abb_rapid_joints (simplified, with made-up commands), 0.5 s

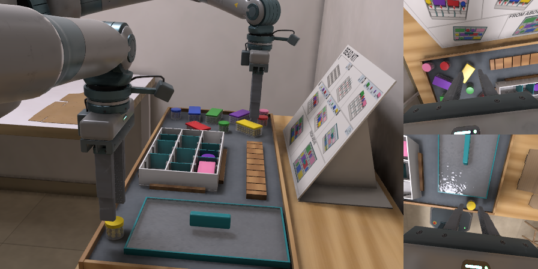R joints 99 45 -101 135 -89 82 -93, 431 -184 857, 0 0 -100, 5 -100 0, 45. L joints 107 49 -114 93 -79 78 -137, 642 354 871, 0 -1 -100, 5 -100 1, 45. Torso joints 603. Camera 658 -803 1228, -13 93 -35, 99 15 4
T_ROB_R: MoveAbsJ [98.7,44.9,-100.6,135.5,-89.2,82.3,-92.7], v10, fine, tool0;
T_ROB_R: g_MoveTo 45.5;
T_ROB_L: MoveAbsJ [106.8,49.1,-114.0,92.5,-79.1,78.3,-137.2], v10, fine, tool0;
T_ROB_L: g_MoveTo 44.8;
Set_torso [602.7];

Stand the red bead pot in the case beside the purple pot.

T_ROB_R: MoveAbsJ [98.7,44.9,-100.6,135.5,-89.2,82.3,-92.6], v10, fine, tool0;
T_ROB_L: MoveAbsJ [104.6,52.1,-114.2,81.2,-79.2,78.7,-150.9], v200, fine, tool0;
